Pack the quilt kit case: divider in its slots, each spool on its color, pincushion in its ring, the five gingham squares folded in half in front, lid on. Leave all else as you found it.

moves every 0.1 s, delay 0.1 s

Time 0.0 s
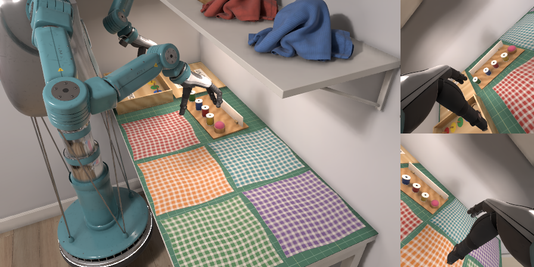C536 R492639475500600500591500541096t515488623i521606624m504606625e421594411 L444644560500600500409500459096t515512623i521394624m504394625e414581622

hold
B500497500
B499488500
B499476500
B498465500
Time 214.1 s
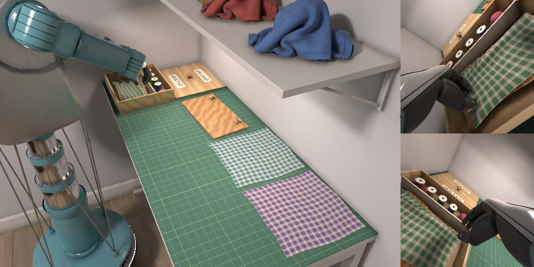C536 R426670581500599510592496540018t515530624i521563625m504563625e437612501 L397690624487599501410488459018t515470624i521437625m504437626e320632578

L501483501
L503478502
L507476503502500498500i500499500
L510477504504501495500
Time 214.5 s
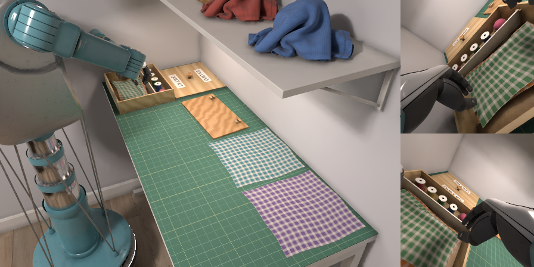C536 R426670581500599510592496540018t515530624i521563625m504563625e437612501 L399681624488599502410490458018t515470624i521437625m504437626e320632579

L512479505505501494500
L513479506505501494500
L513481505504501494500
L510485504504501495500
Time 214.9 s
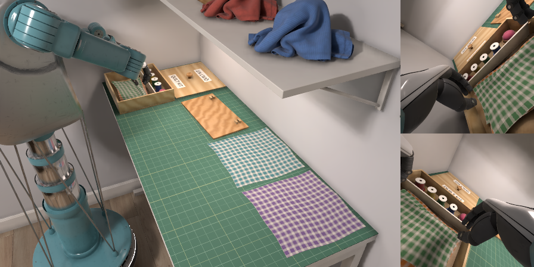C536 R426670581500599510592496540018t515530624i521563625m504563625e437612501 L404673627497600509409500459018t515470624i521436625m504437626e320631580

L506490503
hold
hold
hold
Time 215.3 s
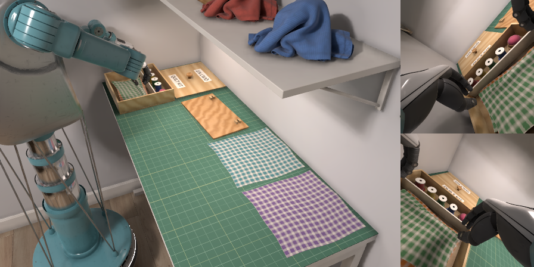C536 R426670581500599510592496540018t515530624i521563625m504563625e437612501 L406670628499599511408504460018t515470624i521436625m504437626e321631580

L501505494500500498500t500499500i500501500m500502500
L501510488500500497500t500495500i500505500m500506500
L501513483500500496500
L502513482499500495500t500495500i500505500m500505500
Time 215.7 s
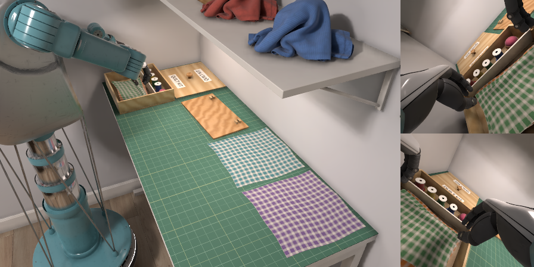C536 R426670581500599510592496540018t515530624i521563625m504563625e437612501 L406673623503599511409507460010t515466625i521440625m504441626e319633577

L502515483499500495500t500498499i500501499m500501499
L501517485500500495500t500494498i500504499m500503499
L501519487t500499500i500501500m500501500
L501520491t500495499i500503500m500503500
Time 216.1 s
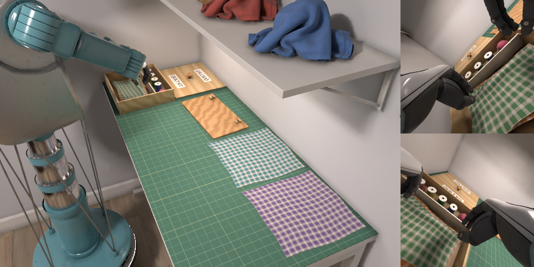C536 R426670581500599510592496540018t515530624i521563625m504563625e437612501 L407680617509599510409512460002t515461623i521444625m504444625e316636571

L500521495t501492497i499505498m500503498
L500520498t500501501i500500501m500499500
L499517499i500498501
L499512499
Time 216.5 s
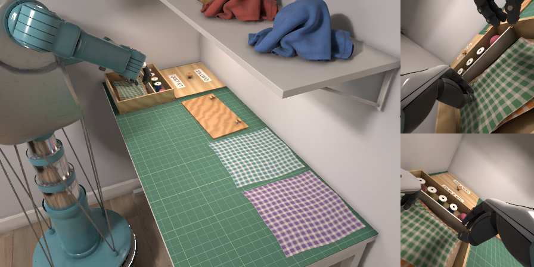C536 R426670581500599510592496540018t515530624i521563625m504563625e437612501 L407688615509599510409512460001t515461624i521444625m504444625e316637569

L500507499
L500502500
hold
hold
hold
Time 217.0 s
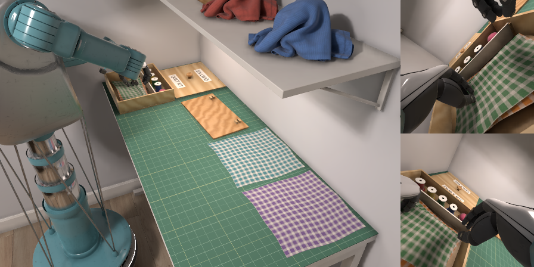C536 R426670581500599510592496540018t515530624i521563625m504563625e437612501 L407690615509599510409512460004t515463625i521444625m504444625e317637569

L501500501
L503500502
L505500503
L506500503
L506499503499501500500
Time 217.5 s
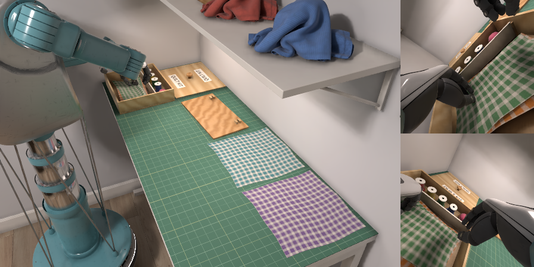C536 R426670581500599510592496540018t515530624i521563625m504563625e437612501 L408690616509599510409512460004t515463625i521444625m504444625e318637570

L505500502
L505500503
L505500503
L505500503
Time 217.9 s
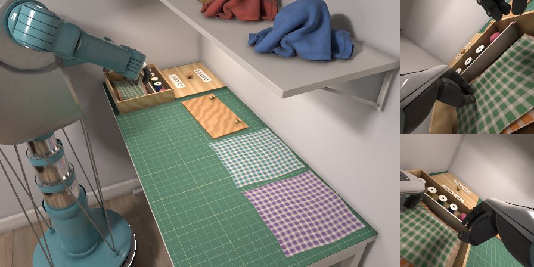C536 R426670581500599510592496540018t515530624i521563625m504563625e437612501 L411690617509599509409512461004t515463625i521444625m504444625e321636571

L505500503
L505500503
L505500503
L505500503
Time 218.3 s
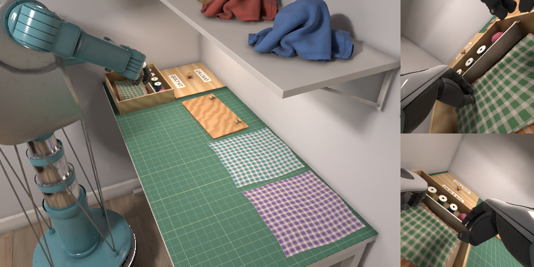C536 R426670581500599510592496540018t515530624i521563625m504563625e437612501 L413690618509599509409512461004t515463625i521444625m504444625e323635572

L505500503
L504499502
L499500499
hold
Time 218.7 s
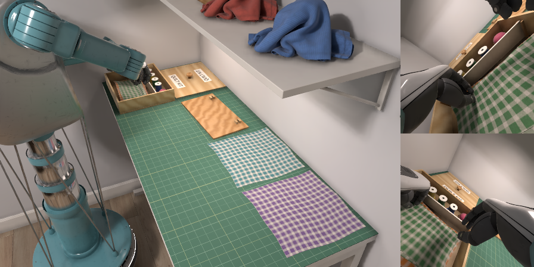C536 R426670581500599510592496540018t515530624i521563625m504563625e437612501 L414690619509599509409512461004t515463625i521444625m504444625e324635572

hold
hold
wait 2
L499493500t500504500i500497500m500496500
L497487500t500507500i500493500m500493500
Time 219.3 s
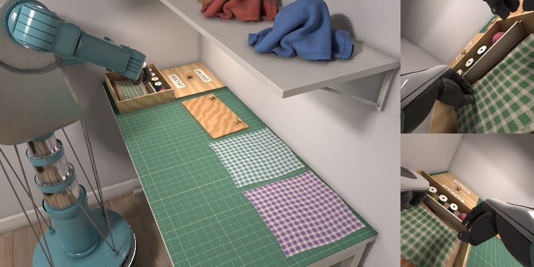C536 R426670581500599510592496540018t515530624i521563625m504563625e437612501 L413690619509599509409512461004t515463625i521443625m504444625e324635572

L495481502500500501500
L494478505
L492477508501499503500
L491479511501499504500
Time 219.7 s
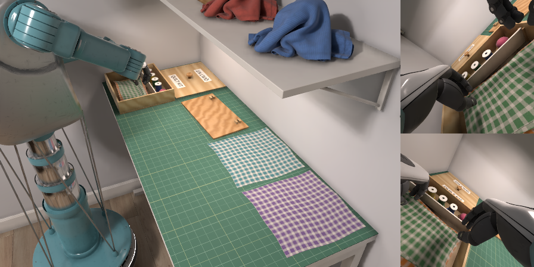C536 R426670581500599510592496540018t515530624i521563625m504563625e437612501 L411681620508599509409511460017t515469625i521437625m504437625e321634574

L491479513500500505500
L491480513500500504500
L492482511500500504500
L493486509500500503500
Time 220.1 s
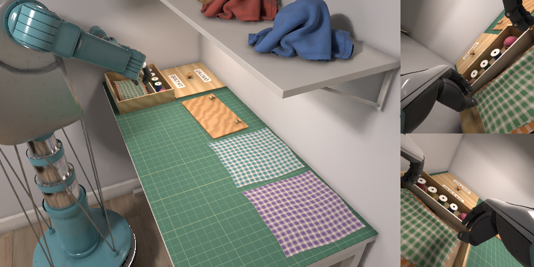C536 R426670581500599510592496540018t515530624i521563625m504563625e437612501 L407673625502599511409506460018t515469625i521437625m504437625e321632579

L496492505
hold
L500500500
hold
hold
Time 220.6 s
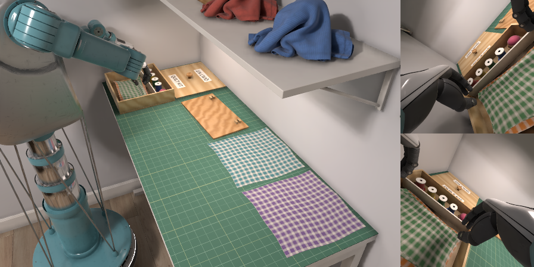C536 R426670581500599510592496540018t515530624i521563625m504563625e437612501 L406670627500599511408504460018t515469625i521437625m504437625e320631581

B500498499
B500491497
B501481493
B501471489
B501462485
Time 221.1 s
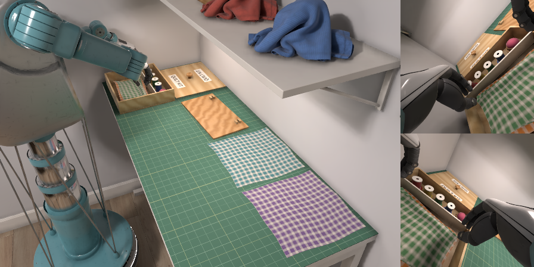C536 R431670576501599510592495538018t515530624i521563625m504563625e442612494 L412670623500599511408504461018t515469625i521437625m504437625e327631576

B500454482
B500448480
B501442478
B501438476
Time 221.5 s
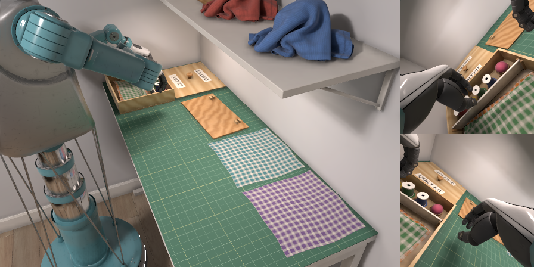C536 R451670556501599510594496533018t515530624i521563625m504563625e458612472 L434670604501599511406504467018t515469625i521437625m504437625e348631561

B501434475
B500433474
B500433474
B500434474
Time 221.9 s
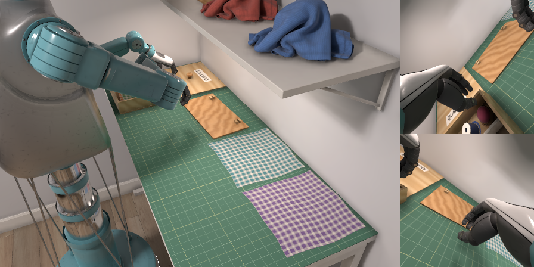C536 R476670527502599510597496526018t515530624i521563625m504563625e476612443 L463670576501599511403504474018t515469625i521437625m504437625e374631539

B501436475
B501441477
B501447480
B501453482
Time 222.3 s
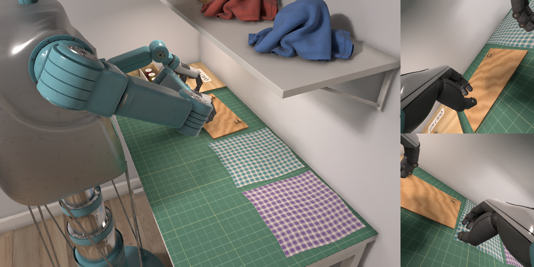C536 R498670497502599510598496518018t515530624i521563625m504563625e491612415 L488670547502599511402504481018t515469625i521437625m504437625e396631519

B501461485
B500469488
B500479491
B500488495
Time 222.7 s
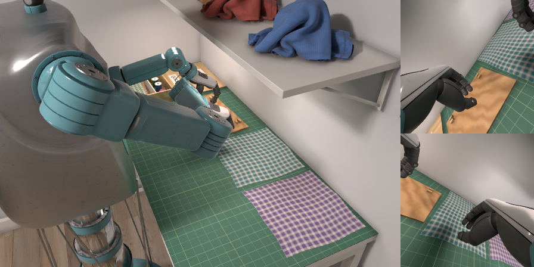C536 R509670479503599510599496514018t515530624i521563625m504563625e498612399 L502670530502599511401504486018t515469625i521437625m504437625e407631507

hold
hold
hold
hold
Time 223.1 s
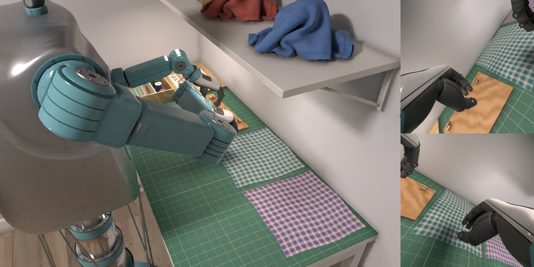C536 R510670478503599510599496514018t515530624i521563625m504563625e498612398 L503670528503599510401504486018t515469625i521437625m504437625e408631506

hold
hold
hold
R507502497499499500500t500498500i500502500m500502500 L505502496499499500500t500502500i500499500m500499500
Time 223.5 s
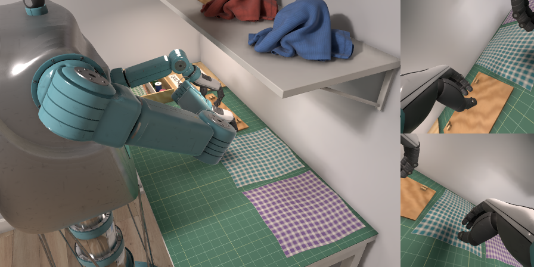C536 R510670477503599510599496514018t515530624i521563625m504563625e498612398 L503670528503599510401504486018t515469625i521437625m504437625e408631506

R516505493499497500500t500495500i500505500m500505500 L512505492499497500500t500505500i500495500m500495500
R524507490499496500500 L518507488499496500500t500505500
R528508489498495501500 L520508486498495500500
R531508488498495501500 L522508485497495500500
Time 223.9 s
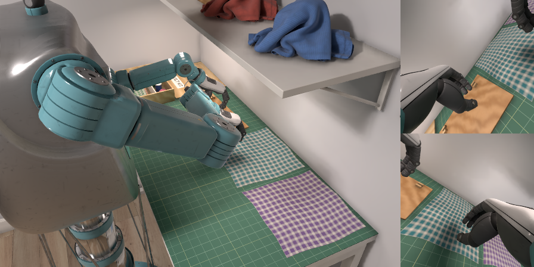C536 R519673473502600508598497519027t515526624i521568625m504568625e502611393 L509673523502600508402504481027t515474625i521432625m504432625e414631502

R532509488498495500500 L523509485498495500500e522496492
R533510487498495500500 L524510484498495500500e520492498
R533510487498494500500 L523510484498495500500e520490501
R533509487498494500500 L523509485497494500500e522491495
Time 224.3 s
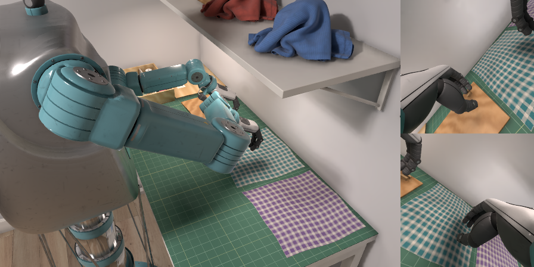C536 R532677467501600505596498527028t515526624i521568625m504568625e506609387 L518677516501600505404502473027t515474625i521432625m504432625e423628499

R533509487497495500500 L523509484497494500500e524493489
R531508487498495500500 L522508484498495500500e524492486
R528508488498495500500 L520508486498496500500e522492486
R522507491499496500500 L516506489498496500500e519492489
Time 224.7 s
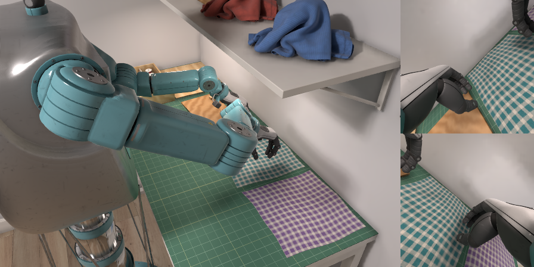C536 R545680461501600501594499534028t515526624i521568625m504568625e509607384 L527680509500600501406500466028t515474625i521432625m504432625e433625494

R517505493499497500500 L512505492499497500500
R510502496 L507502496
hold
hold
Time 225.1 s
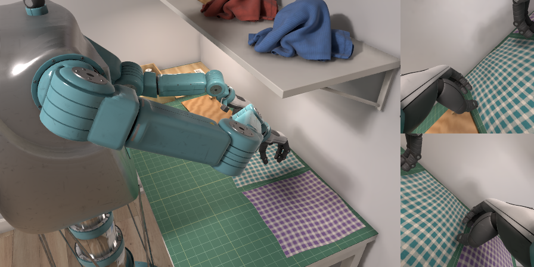C536 R549682459500600500593500537028t515526624i521568625m504568625e509607383 L531682507500600500407500464028t515474625i521432625m504432625e436623491

hold
hold
R499508499 L499509500500500499500
R498516497500501499500 L498517499501500497500
R497521497 L498521499
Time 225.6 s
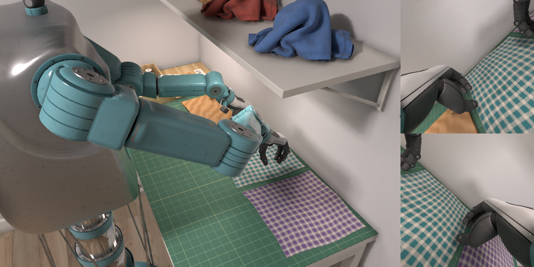C536 R549685459501600500593499536028t515526624i521568625m504568625e508608384 L530685507502600501407502464028t515474625i521432625m504432625e436623491

R498521497 L499521499501500498500
R499518498 L500518499
R500514500 L500513499
R500507500 L500506500
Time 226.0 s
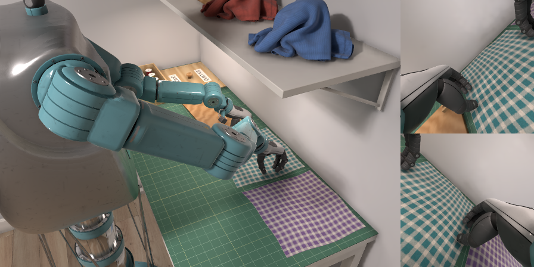C536 R549693458501600500593499536028t515526624i521568625m504568625e505612386 L530693506503600501407504464028t515474625i521432625m504432625e437623489

hold
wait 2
L500501500
R500501500 L500502500
R500502500
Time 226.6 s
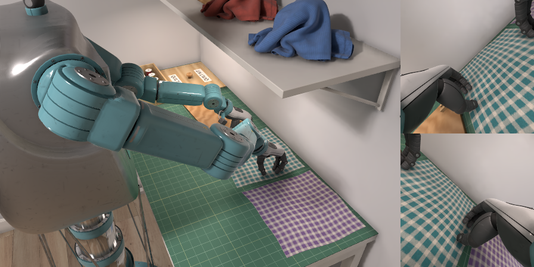C536 R548693458501600500593499536028t515526624i521568625m504568625e504612387 L530693506504600501407504464028t515475625i521432625m504432625e437623489

R500503500
R500504500
R500503500
Lt501501500
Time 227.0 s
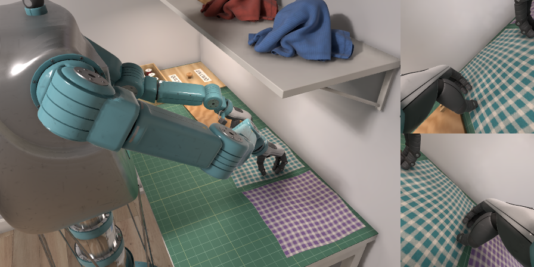C536 R548693458501600500593499536028t515526624i521568625m504568625e504612387 L530693506504600501407504464027t515474624i521432625m504432625e438623489

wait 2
Lt501501500
hold
Rt501503500i500497500m500497500 Lt500498500i500503500m500503500
Rt501505500i500495500m500495500 L499502500t500493500i500505500m500505500
R499502499i500495500m500495500 L498502500t500491500i500505500
R499502499t501505500i500495500m500495500 L498502500t500495500i500505500m500505500
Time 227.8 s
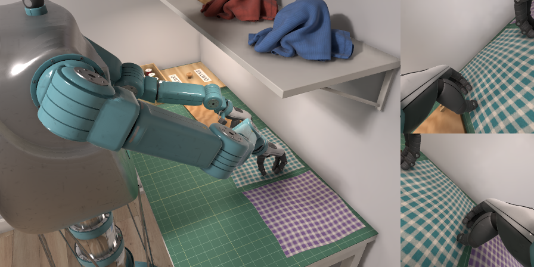C536 R548693458501600500593499536023t515526624i521565625m504565626e504612387 L530693506504600501407504464022t515473624i521435625m504435625e437623489

R499502499t500505500i500495500m500495500 L499502500t500495500i500505500m500505500
R499502499t500505500 L499502500t500498500i500502500m500501500
R499503499t501506500 L498502500t501492498i500504499m500501499
R499503499t501505499i500497499m500498499 L498502500t501498500i500501500m500501500
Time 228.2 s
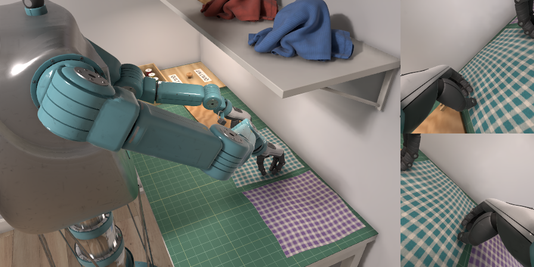C536 R547693458501600500593499536015t514530625i521560625m504559626e504612386 L529693506504600501407504464014t515468625i521440625m504439625e436624489

Rt502510497i500494498m500496498 L498502500t501495498i500504499m500503499
R500503499t501504499i500500501m499500500 Lt501492497i500506498m500504499
Rt501503500i500502501m500501501 L500502500t500499500i500501500m500499500
Rm500502501 Lt500497500i500501500m500499500
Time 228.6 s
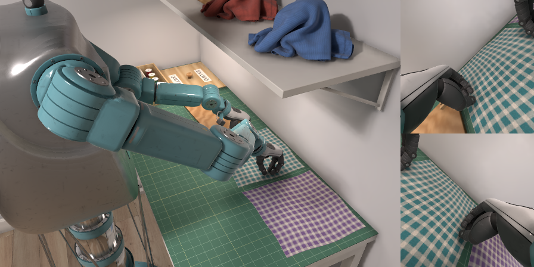C536 R547693458501600500593499536007t515535624i521556625m504557625e504613386 L528694506503600501407504464002t516461622i521445624m504442624e435624489

Lt500495499i500503499m500501500
Ri500502500 Lt501492497i500505498m500503499
R500502499t500494501i500508500m500506500 L500500500t500496498i500502499m500501499
R500501499t500486501i500515500m500511500 L500499500500500501500t500509501i500491501m500492501
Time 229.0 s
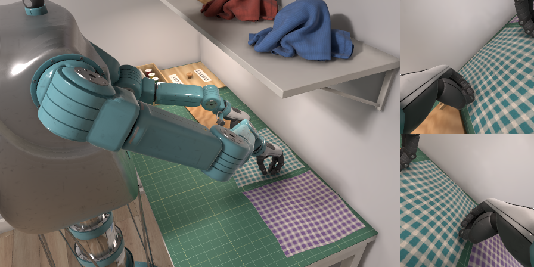C536 R547693458501600500593499536008t515535624i521558625m504559625e504612386 L529694506504600501407504464000t516457622i521447623m504443624e435624489

Rt500478500i500519500m500515500 L500499500t499522503i500480502m500484502
R499500499t500475499i500513500m500514500 L500498499499501501500t500525503i500478502m500482502
R499500498500501501500t500479498i500506500 L500498499499501501500
R499499499t500486498i500501500m500504500 L499498500t500513500m500494500
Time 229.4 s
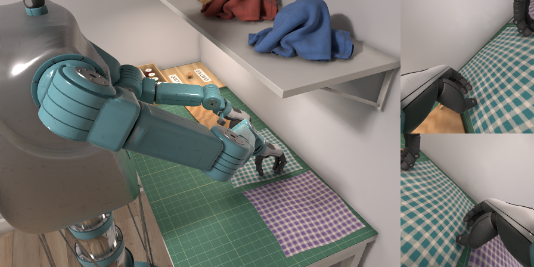C536 R547693457501600500593499536047t515514624i521577625m504575625e505613385 L528693506502600501407502464036t515478624i521427626m504426626e436624489

R499499499t500502500 L500498500500500501500t500504500
R500498499t500508501 L499499500
R500499499t500509501 L500499499500500501500t500499500
hold
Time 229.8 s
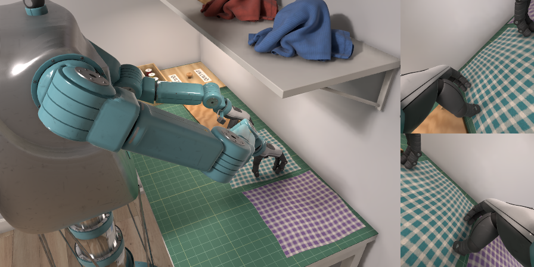C536 R547693457501600500594499535050t515512624i521578625m504577625e505612384 L528692506501600500407501464047t515485624i521423626m504423626e436624489

hold
Rt500501500
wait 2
R500500501500499501500
R499501501 L500501500
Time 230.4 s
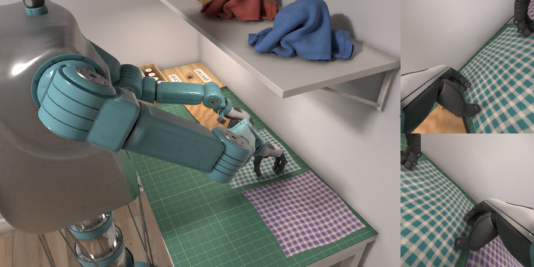C536 R546693457500600500593500536047t515516624i521578625m504577625e505612384 L528692505500600501407501464046t515484624i521423626m504423626e436624489

L499502500
R499501500 L499502500
hold
hold
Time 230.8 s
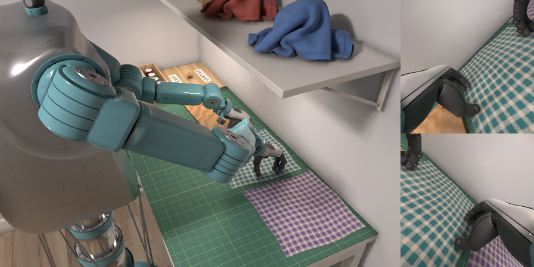C536 R546693457500600500593500536047t515516624i521578625m504577625e505612384 L528693505500600501407501464046t515484624i521423626m504423626e436624489

L500500500499500500500
hold
hold
hold
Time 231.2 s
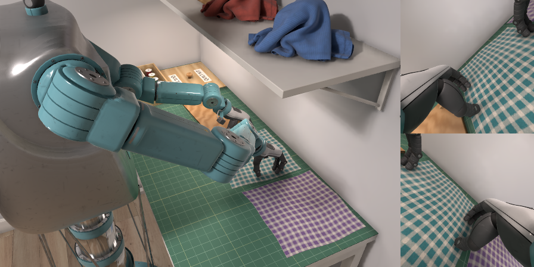C536 R546693457500600500593500536047t515516624i521578625m504577625e505612384 L528693505500600500407500464046t515484624i521423626m504423626e436624489

R500501500
R500502500 L501501500
R500502500
R500502500 L500501500
R500503500
hold
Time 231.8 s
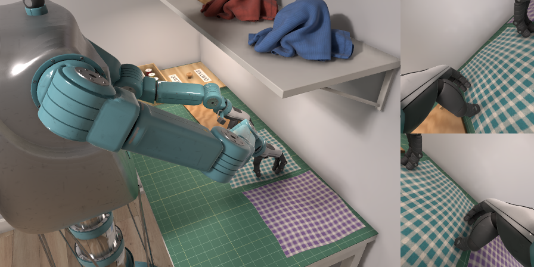C536 R546693457500600500593500536047t515516624i521577625m504577625e504613385 L528693505501600500407500464046t515484624i521423626m504423626e436624489

hold
Rt500501501
hold
Rt500503500i500498500m500498500 L500501500t500497500i500503500m500503500
R499502499t500508500i500492500m500492500 L499502500t500491500i500506500m500505500
R498502498t500503500i500499500m501500500 L498502499t500495500m500506500
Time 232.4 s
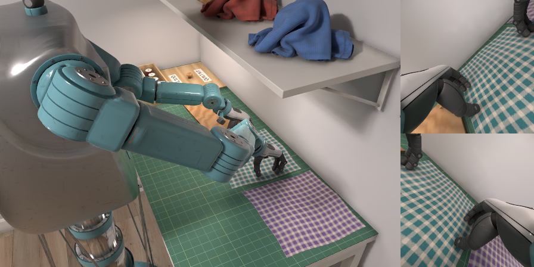C536 R546693457500600500593500536043t515517625i521575625m504575625e505613385 L528693505501600500407501464042t515482624i521425626m504425626e436624489

R497502498t501508499i500496500m500499500 L497502499t500495500i500506500m500506500
R497502498t501513498i500493499m500497500 L497502499t500496500i500506500m500506500
R497502498t501514497i500491498m500495499 L496502499t500496500
R497502498t501511498i500492498m500495499 L496502498t500499500m500501500
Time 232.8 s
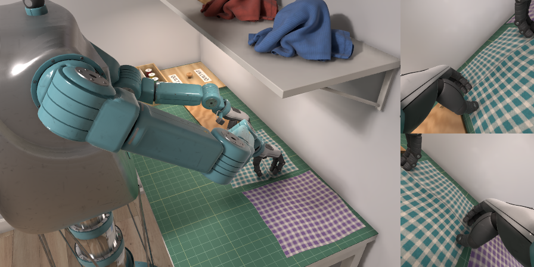C536 R545693457500600500593500536026t516529623i521568625m504571625e505613384 L527693505501600500407501464030t515476625i521431626m504431626e434625489

R497502499t500507498i500494499m500495499 L496502498t500494499i500506499m500503499
R497501499 Lt500490498i500509498m500504499
R500500500t499492503i500504502m500500501 L500500500500500500500t501490498i500509498m500505499
Rt499493502i500504501m500502501 Lt501492498i500507498m500504499
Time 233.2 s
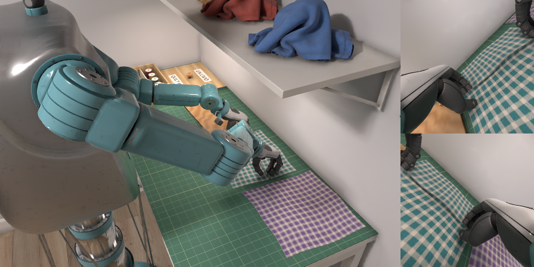C536 R544694456500600500593500536016t516534622i521563624m504567624e505613383 L526693505501600500407501464016t516468623i521438624m504435625e433626489

Rt500499501i500500501m500500501 Lt500495499i500505499m500503499
Rt501509498i500495499m500497500 Lm500503499
Rt501510498i500494499 Lt500498500m500502500
Rt499494502i500503501m500500501 Lt499508503i500493502m500497502
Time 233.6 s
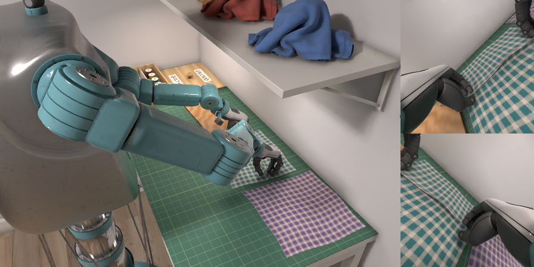C536 R544693456500600500593500536012t516537622i521561624m504566625e505613383 L526693505501600500407501464007t516463622i521443623m504439624e433626489

Rt499489502 Lt499511503i500490502m500494502
Lt499510502m500494501
Rt500494501i500504501 Lt500505500
Rm500501500
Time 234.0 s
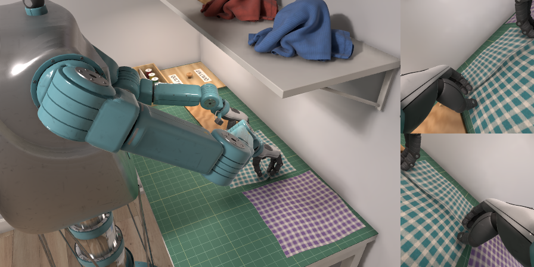C536 R544693456500600500593500536024t515527624i521565625m504567625e505613383 L526693505501600500407501464025t515473625i521433625m504433625e433626489

Ri500504500
Rt500498500m500502500
R501501500499500501500t500497500m500501500 L501501500499500502500
R501501500498500504500 L501501501498500505500
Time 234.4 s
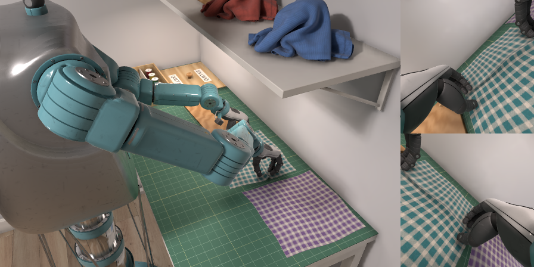C536 R544693456499600500593501536027t515526624i521568625m504568625e505613383 L526693505500600499407500464025t515474624i521433625m504433625e434625489

R502501501498500505500 L502501501498500506500
R503502501t500501500 L503502501i500499500
R504502502499500501500m500500501 L504503502
R505502502i501502501 L504503502
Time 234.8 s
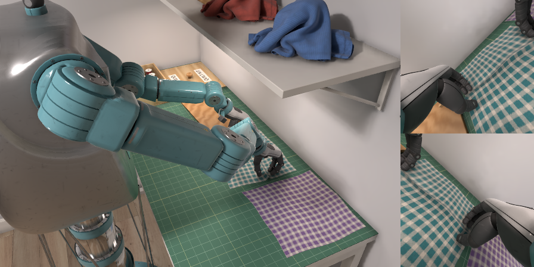C536 R545693457495600498593505536026t515525624i521567625m504567625e505612386 L527693505495600498407494464024t515474624i521435625m504434625e439622489

R506502502 L505502502i500496501
R506502502m500502501 L505502502m500498501
R506503502i500504501 L505502503i500495501
R506502502m500503501 L505502503i500494501m500497501
